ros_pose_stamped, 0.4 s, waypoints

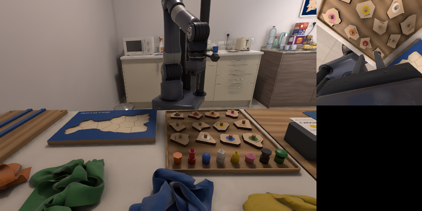R 285 214 956, 0 -1 -100, 99 -10 0, 30. Base. Camera 944 394 1170, -80 -45 -40, -47 88 -4
pose: {position: {x: 0.2850, y: 0.2140, z: 0.9564}, orientation: {x: 0.742, y: 0.671, z: -0.004, w: 0.002}}
gripper: {position: 0.0304}
base: {forward: 0.0000, left: 0.0000, turn_left: 0.000}

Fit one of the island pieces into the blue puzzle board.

pose: {position: {x: 0.2625, y: 0.2222, z: 0.8738}, orientation: {x: 0.614, y: 0.790, z: -0.003, w: -0.002}}
base: {forward: 0.0000, left: -0.0001, turn_left: 0.000}
